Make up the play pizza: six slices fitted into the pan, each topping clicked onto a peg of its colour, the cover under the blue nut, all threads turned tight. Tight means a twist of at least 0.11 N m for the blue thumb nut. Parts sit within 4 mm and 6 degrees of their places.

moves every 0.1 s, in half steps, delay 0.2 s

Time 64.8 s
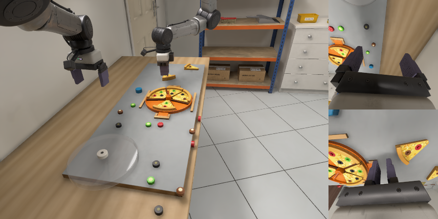C533 R489606487501600500515500599018e550554543 L428578412500600500404500530094e435500337

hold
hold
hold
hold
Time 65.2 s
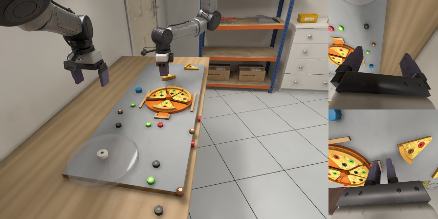C533 R489606487500600500517500598018e550555541 L428578412500600500404500530094e435500337

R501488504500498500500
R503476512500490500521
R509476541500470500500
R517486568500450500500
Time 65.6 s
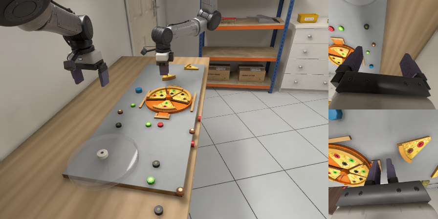C533 R489605487500600500516500599018e550555541 L428578412500600500404500530094e435500337

R519512576500442500500
R516538564499444498500
R510544537499462498500
R504534513500482500500
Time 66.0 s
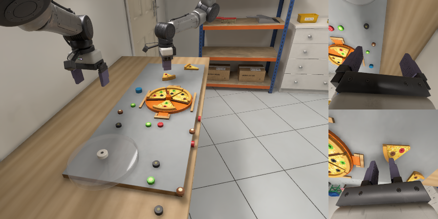C533 R493606502500600500475500597038e551545558 L428578413500600500404500530094e435500337

R501520502
hold
hold
hold
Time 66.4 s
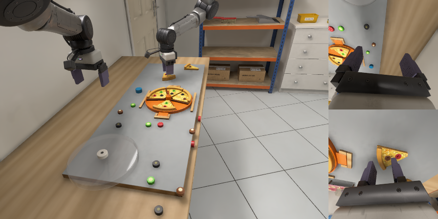C533 R494611504500600500467500594039e550544559 L428578412500600500404500530094e435500337

hold
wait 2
R502512499
R502526499500498500500
R502532499
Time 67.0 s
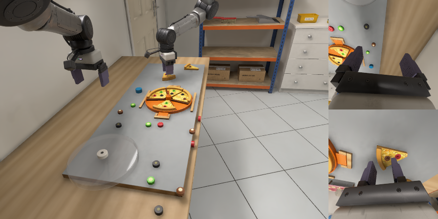C533 R494611504500600500467500595039e550544559 L428578412500600500404500530094e435500337

R500528500
R500518500
hold
hold
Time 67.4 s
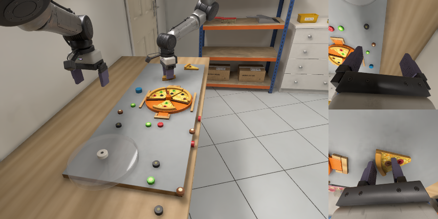C533 R494618504500600500467500594039e550545557 L428578412500600500404500530094e435500337

R501500502500500500479
hold
hold
hold
hold
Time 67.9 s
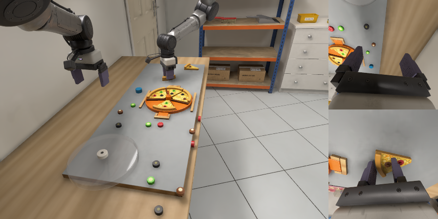C533 R494618504500600500467500594039e550545557 L428578412500600500404500530094e435500337

hold
hold
hold
R499484498
